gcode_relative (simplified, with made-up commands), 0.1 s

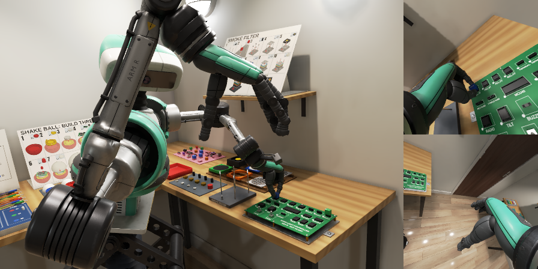R 299 -434 384, 0 -1 -100, 100 0 0, 96, tips 15 -12 123, 21 106 124, 4 106 125, -13 107 122, -28 104 102. L 493 61 46, 6 5 -100, -81 -59 -8, 2, tips 15 -35 124, 16 -60 125, 7 -44 67, -10 -41 60, -22 -41 54. Base. Camera 216 -901 486, 4 98 -21, 99 -6 -9

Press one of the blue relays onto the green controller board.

T2 G91 G1 X0.1 Y0.1 Z-2.4 A0.0 B0.0 C0.0 S0.6
T2 M100 (thumb) 1.0 -7.4 -5.1
T2 M100 (index) 2.1 7.2 -5.9
T2 M100 (middle) 0.1 -1.0 -1.9
T2 M100 (ring) 0.1 -1.1 -1.9
T2 M100 (little) -0.5 -0.3 -1.4
